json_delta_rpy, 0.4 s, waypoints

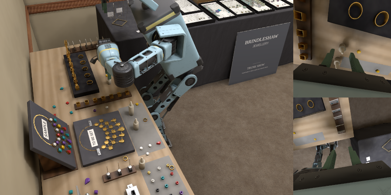R 350 -310 279, 1 1 -100, 15 -99 -1, 40. L 391 148 72, -1 -1 -100, 16 -99 1, 48. Base. Camera 439 1396 1033, -17 -71 -68, -98 21 2

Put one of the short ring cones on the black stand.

{"right": {"position": {"x": 0.2, "y": 0.1, "z": -0.1}}, "left": {"position": {"x": 0.2, "y": 0.0, "z": -41.7}, "rotation": {"roll": 0.4, "pitch": -0.2, "yaw": 0.0}}, "base": {"forward": -0.1, "left": 0.2, "turn_left": 0.0}}
